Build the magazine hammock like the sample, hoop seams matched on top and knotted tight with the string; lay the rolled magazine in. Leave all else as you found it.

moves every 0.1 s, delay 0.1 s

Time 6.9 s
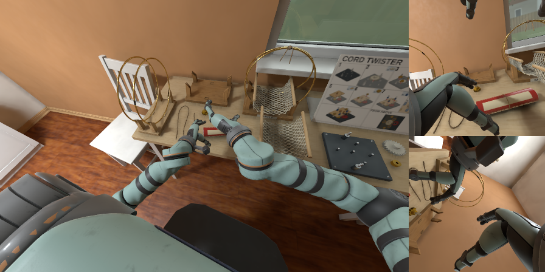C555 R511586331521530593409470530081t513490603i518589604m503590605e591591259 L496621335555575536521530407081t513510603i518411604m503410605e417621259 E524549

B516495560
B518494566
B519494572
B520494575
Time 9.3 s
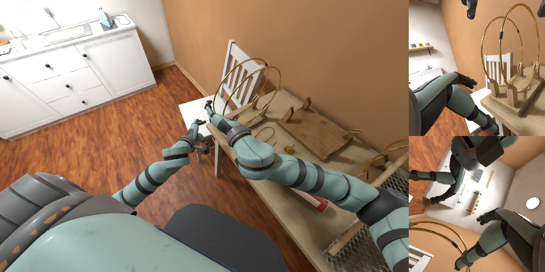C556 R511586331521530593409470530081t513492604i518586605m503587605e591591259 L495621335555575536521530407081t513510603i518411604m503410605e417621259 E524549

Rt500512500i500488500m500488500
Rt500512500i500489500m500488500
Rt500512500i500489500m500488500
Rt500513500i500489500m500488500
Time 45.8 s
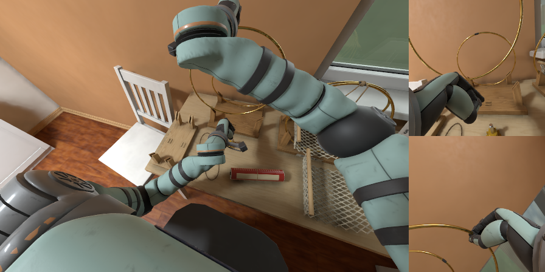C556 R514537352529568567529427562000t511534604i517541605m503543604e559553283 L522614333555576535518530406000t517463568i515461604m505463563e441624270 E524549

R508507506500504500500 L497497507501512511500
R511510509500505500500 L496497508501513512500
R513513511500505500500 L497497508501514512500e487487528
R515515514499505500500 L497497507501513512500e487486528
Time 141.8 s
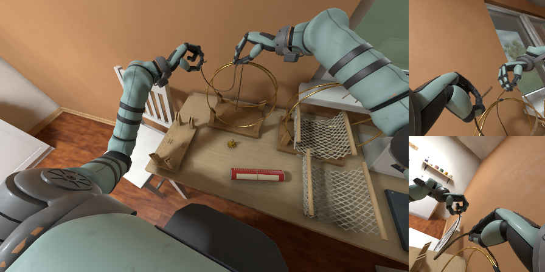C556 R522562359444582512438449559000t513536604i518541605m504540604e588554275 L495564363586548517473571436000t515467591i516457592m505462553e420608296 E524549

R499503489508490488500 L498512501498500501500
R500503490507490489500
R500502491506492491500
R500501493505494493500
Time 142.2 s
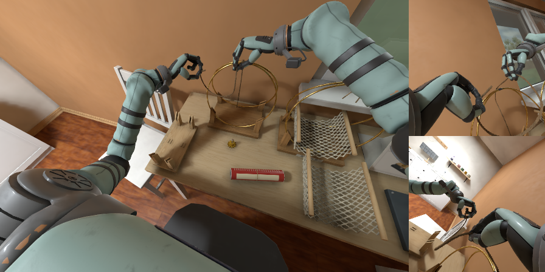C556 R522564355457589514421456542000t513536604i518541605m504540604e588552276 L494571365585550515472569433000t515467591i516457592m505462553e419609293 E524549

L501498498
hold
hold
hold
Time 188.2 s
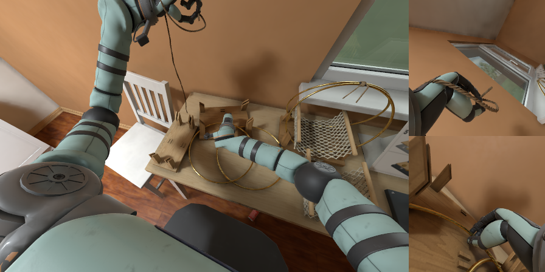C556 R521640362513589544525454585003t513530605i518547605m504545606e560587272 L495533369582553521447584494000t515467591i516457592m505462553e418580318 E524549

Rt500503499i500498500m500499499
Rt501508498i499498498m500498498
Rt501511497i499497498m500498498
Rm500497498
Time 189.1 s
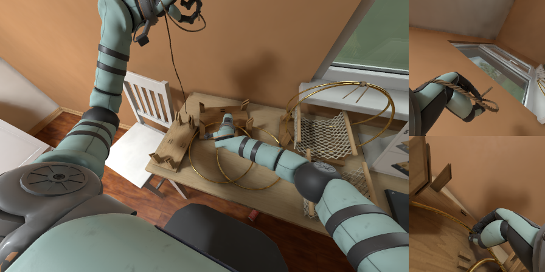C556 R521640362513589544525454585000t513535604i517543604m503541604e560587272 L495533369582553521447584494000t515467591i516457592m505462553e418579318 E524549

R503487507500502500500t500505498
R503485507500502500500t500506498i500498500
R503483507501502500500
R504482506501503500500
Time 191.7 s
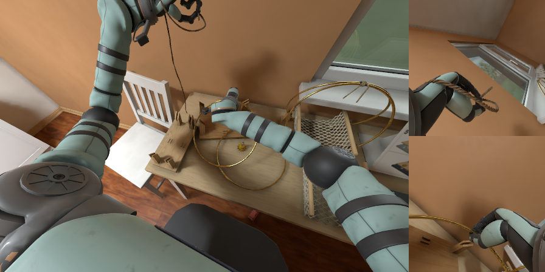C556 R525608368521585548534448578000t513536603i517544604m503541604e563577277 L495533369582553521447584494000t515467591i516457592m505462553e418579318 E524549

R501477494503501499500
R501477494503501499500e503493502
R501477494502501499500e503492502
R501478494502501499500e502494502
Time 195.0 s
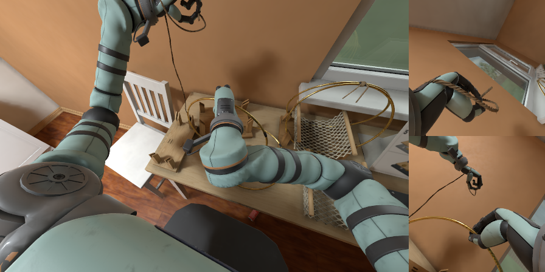C556 R508567323510566575508425565000t513535603i517544604m503541604e571584272 L495533369582553521447584494000t515467591i516457592m505462553e418580318 E524549

R501479493501502500500e491496504
R501486495
hold
Rt500502500i500499500m500500501
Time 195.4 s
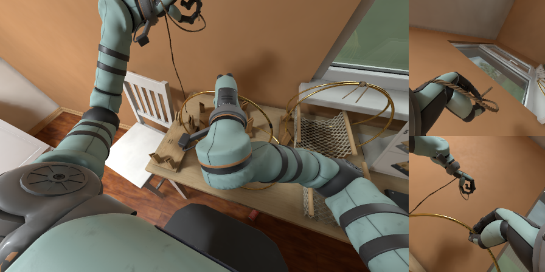C556 R509559321511565575510424564000t513535603i517544604m503541604e568583273 L495533369582553521447584494000t515467591i516457592m505462553e418580318 E524549

hold
Rt500502500
Rt501507498i500496499m500499499
hold
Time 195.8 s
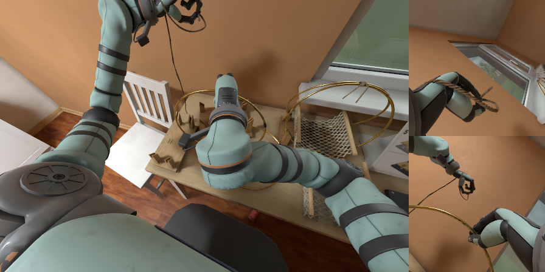C556 R509559321511565575510424564000t513534604i517544605m503541605e568583273 L495533369582553521447584494000t515467591i516457592m505462553e418580318 E524549

Rm500498499
hold
Rt500502499i500499499m500500501 Li502509494
R502497498t500503499 Lt501490494
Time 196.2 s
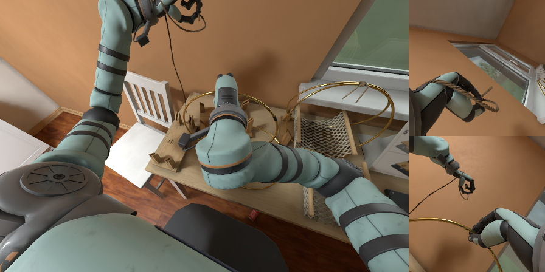C556 R509559321512565575510424564000t513535604i518543605m503540604e568583273 L495533369582553521447584494000t515467591i516457592m505462553e418580318 E524549

R504495498i500499500
R508492498501501500500t501508497i500496499m501498499 Li502510493
R511489498t502514495i499492497m501496498
R515485498t502516494i499491496m501495497
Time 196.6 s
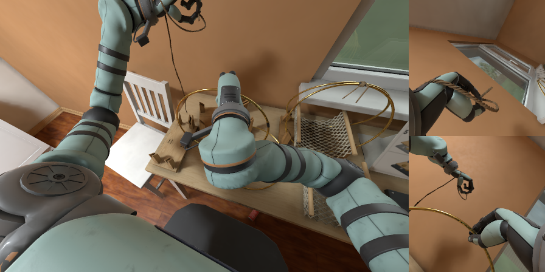C556 R511557321512564576510423563000t513534604i518543605m503541605e569583273 L495533369582553521447584494000t515467591i516457592m505462553e418580318 E524549

R519481498t501512495i499493497m500497498
R524478498500501500500t501507497i500496498m500499499e514491501
R527475498t501508497i499495498m500498499e516490501
R532473498500502500500t501510496i499494497e519490499
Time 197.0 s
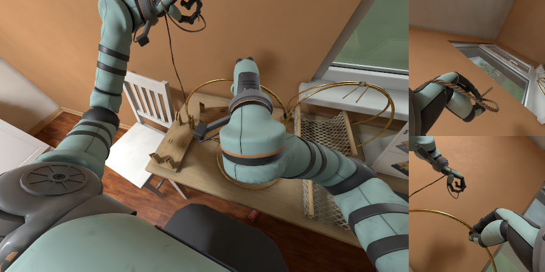C556 R519550321512564576511423563000t513536604i518542605m504540604e573581273 L495533369582553521447584494000t515467591i516457592m505462553e418580318 E524549

R536471497t502512495i499493497e521489498 L500497498500500501500
R539471497500502500500t502514494i499492496m500497498e524488496 L498489494498499504500
R541472497i500491496m500496498e526487495 L496478490495499507500
R543471496500502500500e528486493 L493468487493499511500
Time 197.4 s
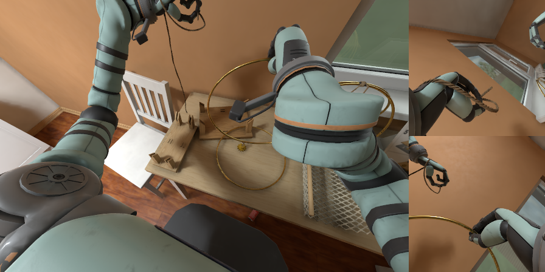C556 R534539320514565575512424564000t512536604i517542604m504540604e582576272 L495531369581556520445583493000t515467591i516457592m505462553e417577318 E524549

R544473496500502500500 L492462484491499514500
R545474496500503500500 L491462482491499516500
R546476495500503500500i498493497 L492469481492499516500
R547477495499504500500e528488485 L493482480493499516500
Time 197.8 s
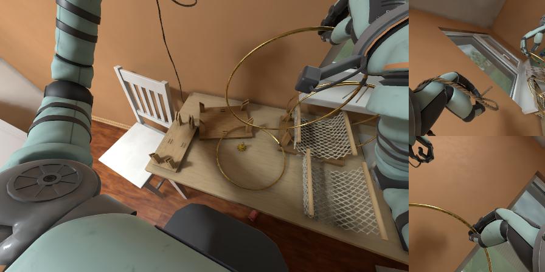C556 R553528320516565574514424564000t513537603i519541604m504539604e593571268 L491518363568573513430569482000t515467591i516457592m505462553e410555320 E524549

R547479495498505500500e526488485 L494495479494499517500
R546480494498506501500e522489485 L495502479495499518500
R546480493499507501500 L495505478496499518500
R547481493498509501500 L496506478496500518500
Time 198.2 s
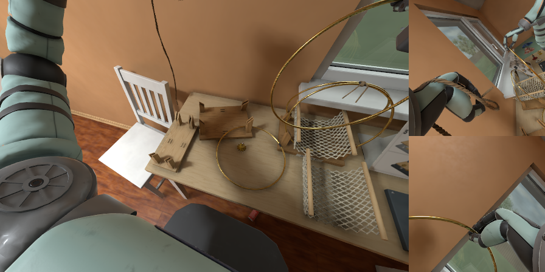C556 R574519318520567571519426565000t512537603i518542604m504539604e604566262 L487515354546588507415546475000t515467591i516457592m505462553e406540319 E524549

R547481492498510502500 L497507479496500518500
R547481492498511502500 L499511482498500518500
R547482491497512501500 L502516485500501518500
R546482491497513501500 L505519488502502518500
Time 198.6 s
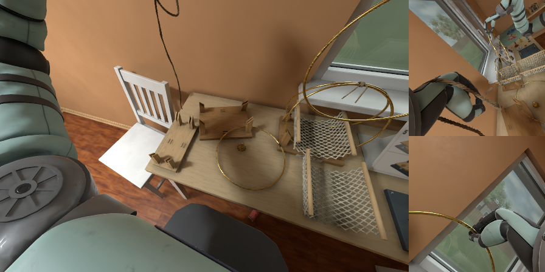C556 R595512315528570566530429564000t512537603i518542604m504539604e611560256 L485520346521598502406521473000t515467591i516457592m505462553e406532317 E524549

R545482491497514502500 L506522491503502518500
R543483491497514502500 L507523491504502517500
R541484491497513501500 L507523491504502517500
R537485491497512501500 L507524492504502518500
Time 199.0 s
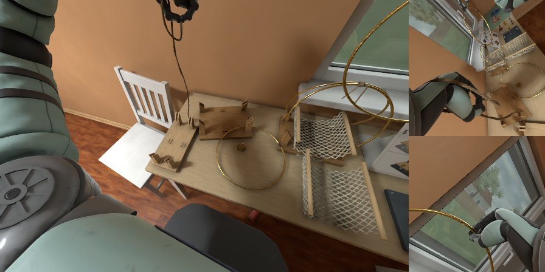C556 R616505312537574555544433560000t512537603i518542604m504539604e615553252 L487530342494600507403496476000t515467591i516457592m505462553e410528319 E524549

R532487492498510501500 L507524492504503518500
R527488494499509501500 L507523491503503517500
R522490495499508501500 L506521492503502516500
R517492495499506500500 L504517494503501513500
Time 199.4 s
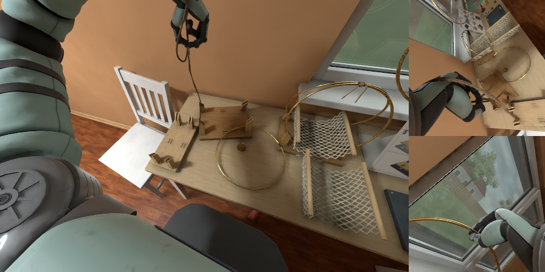C556 R631500309543577546555437555000t512537603i518542604m504539604e617547250 L489541339468594513407471478000t515467591i516457592m505462553e417526322 E524549

R512493496499504500500 L503513495502501509500
R507494497499503500500 L501506496501501505500
R504495498500502500500
hold
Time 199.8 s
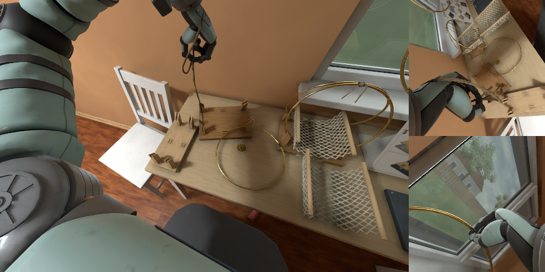C556 R637498307546579541559438552000t512537603i518542605m504539604e617544249 L490547338454587516412458479000t515467591i516457592m505462553e421525323 E524549

L499499499
hold
hold
hold
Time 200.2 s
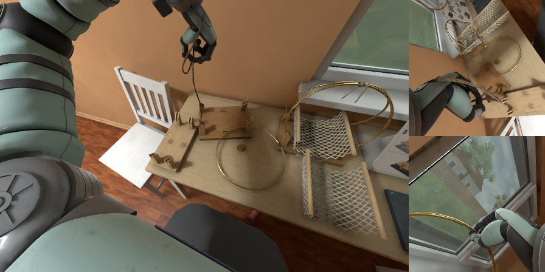C556 R638498307546578541559438551000t512538603i518542604m504539604e618544249 L490547338454587517412458479000t515467591i516457592m505462553e422525323 E524549

hold
R498498498
R497498498 L497499499
hold
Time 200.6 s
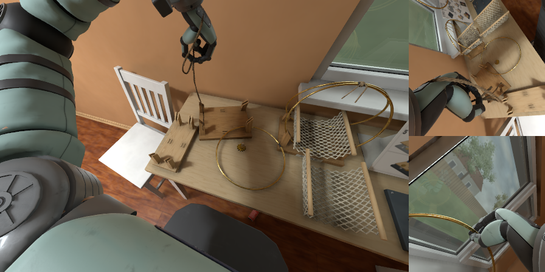C556 R638498307546578541559438551000t512538603i518542604m504539604e618544249 L490547338454587516412458479000t515467591i516457592m505462553e422525323 E524549

hold
hold
hold
hold
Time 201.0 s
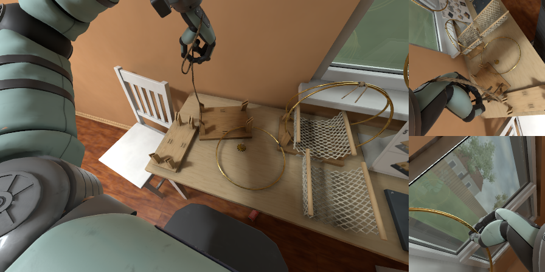C556 R638498307546578541559438551000t512538603i518542604m504539604e618544249 L490548338454587516412458479000t515467591i516457592m505462553e421525323 E524549

hold
L499499499
hold
hold
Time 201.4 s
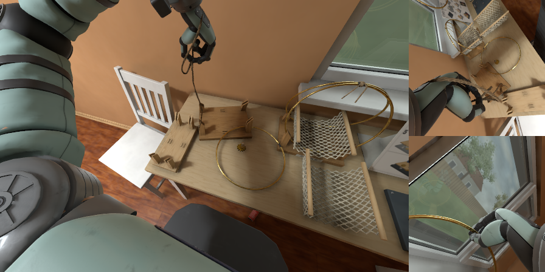C556 R638498307546578541559438551000t512538603i518542604m504539604e618544249 L490548338454587516412458479000t515467591i516457592m505462553e421525323 E524549

L500501499501502502500
L502504498502504505500
L504506498502507509500
L505508498502509511500
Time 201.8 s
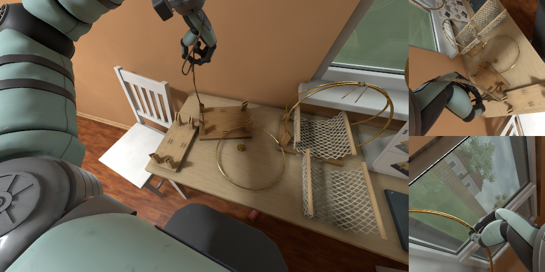C556 R638498307546578541559438551000t512538603i518542604m504539604e618544249 L490549338451585519413455481000t515467591i516457592m505462553e423525324 E524549

L505510498503510512500e520504507
L504512498503510513500
L502514499502509513500
L500516499500508514500
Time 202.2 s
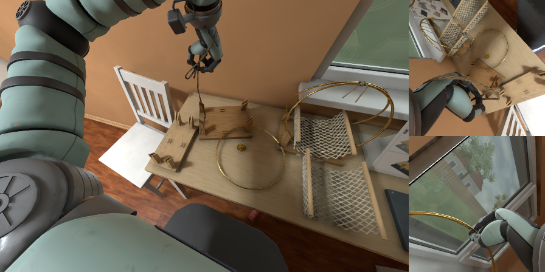C556 R638497307546578541559438551000t512538603i518542604m504539604e617543249 L492553338440574530421440491000t515467591i516457592m505462553e430525326 E524549

L498519499498507515500e515498502
Re500500500 L496521499497506515500e514496501
L495522499497506515500e514497501
L495523499497506515500e516500502
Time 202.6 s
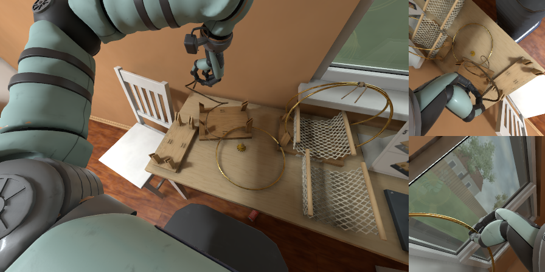C556 R638498307546578541559438551000t512538603i518542604m504539604e618544249 L492561338430562536434425499000t515467591i516457592m505462553e436524327 E524549

L496522500497506515500e518502502
L496522500497506515500e519502503
L495521499497505514500e519502502
L495520499498505513500e519501501
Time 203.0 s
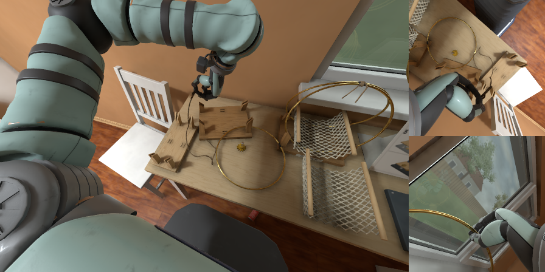C556 R638497307546578541559438551000t512538603i518542604m504539604e617544249 L490571338420546540454412508000t515467591i516457592m505462553e443523328 E524549

L496517499498504511500
L497512499498503508500
L497506499499502505500
L498501499
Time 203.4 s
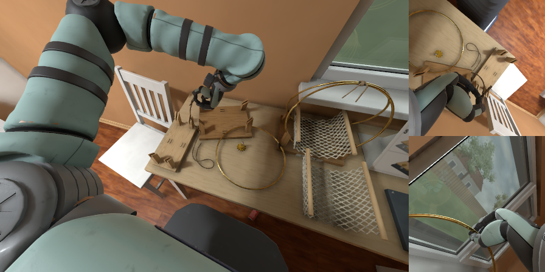C556 R638497307546578541559438551000t512538603i518542604m504539604e617543249 L488579339416530544473405515000t515467591i516457592m505462553e450524328 E524549

hold
hold
hold
R498498499
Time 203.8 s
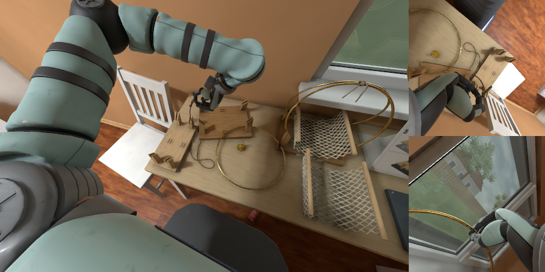C556 R638497307546578541559438551000t512538603i518542604m504539604e617543249 L488580339415529545475404515000t515467591i516457592m505462553e450524328 E524549

hold
hold
hold
hold
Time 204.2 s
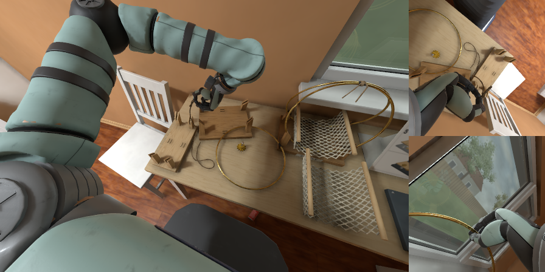C556 R638497307546578541559438551000t512538603i518542604m504539604e617543249 L488580339415529545475404515000t515467591i516457592m505462553e450524328 E524549

hold
L498501497497499496500
L497503494495498492500
L496505492493497489500
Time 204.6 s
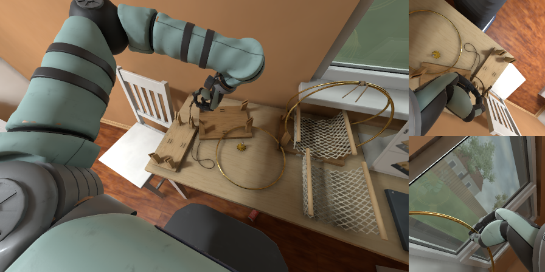C556 R637497307546578541559438551000t512538603i518542604m504539604e617543249 L487580338416532544473405516000t515467591i516457592m505462553e449525328 E524549

L495507490491496487500
L494508490490495485500
L494508490490495485500
L494507490491495485500
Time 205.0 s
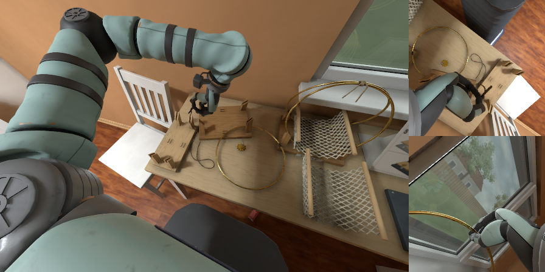C556 R637497307546578541559438551000t512538603i518542604m504539604e617543249 L486584334422552534454415526000t515467591i516457592m505462553e439530329 E524549

L495507490491496485500
L495508490490496485500
L494508490490495485500
L494511489491495485500e473523493
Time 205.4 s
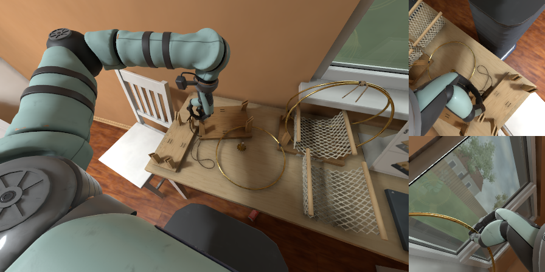C556 R638497307546578541559438551000t512538603i518542604m504539604e617543249 L485588330433570522437429532000t515467591i516457592m505462553e427537328 E524549

L494514488493495485500e472523491
L494518487495495485500
L495521486497495485500
L495522485498495486500
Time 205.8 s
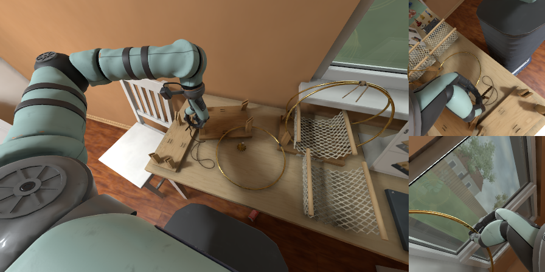C556 R638497307546578541559438551000t512538603i518542604m504539604e618543249 L483596324452587507419453534000t515467591i516457592m505462553e414546323 E524549

L495523485499495486500
L496523486499495486500
L496523486499495487500
L496523486499495488500
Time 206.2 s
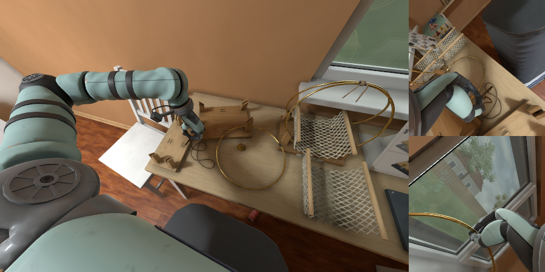C556 R638497307546578541559438551000t512538603i518542604m504539604e618543249 L482605319469595503409469529000t515467591i516457592m505462553e402553316 E524549

L497523486500496488500
L499523486500497490500
L500523485499498492500
L501522486500499494500
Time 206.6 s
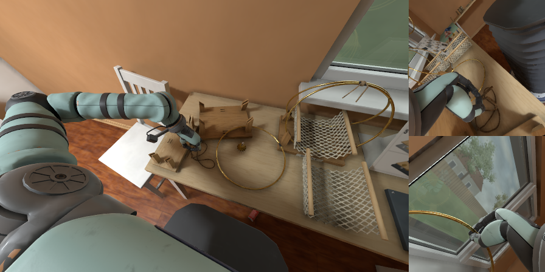C556 R638497307546578541559438551000t512538603i518542604m504539604e618543249 L482618313488599500403488523000t515467591i516457592m505462553e394559309 E524549

L503521487500500495500
L503522487500500495500
L503522486500501496500
L503521486500501497500
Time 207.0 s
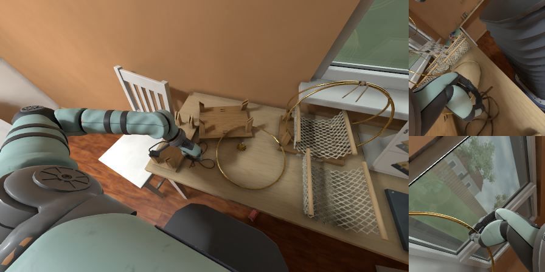C556 R638497307546578541559438551000t512538603i518542604m504539604e618543249 L483628307497600499403497522000t515467591i516457592m505462553e392567305 E524549

L504521487500501497500
L504519488500500496500
L504517489500500496500
L505515491500500496500
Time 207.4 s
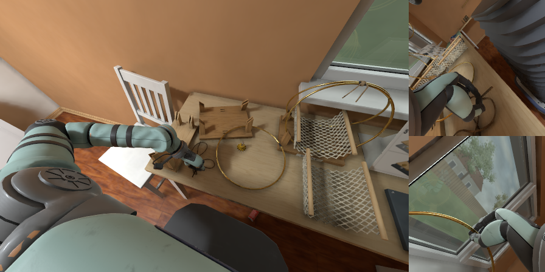C556 R638497307546578541559438551000t512538603i518542604m504539604e618543249 L485638302502600499403502523000t515467591i516457592m505462553e392575302 E524549

L505512492500499497500
L505510492500499497500
L506511493499499496500
L506511493499498496500
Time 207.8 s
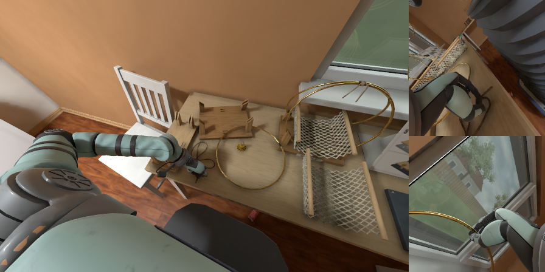C556 R638497307546578541559438551000t512538603i518542604m504539604e618543249 L487643299506600499403506523000t515467591i516457592m505462553e393582299 E524549

L505510493499499496500
L502505495t501494496i501505496m500500502
Lt500503498i499495498m500501506
Lt500509500i498489500m500500507
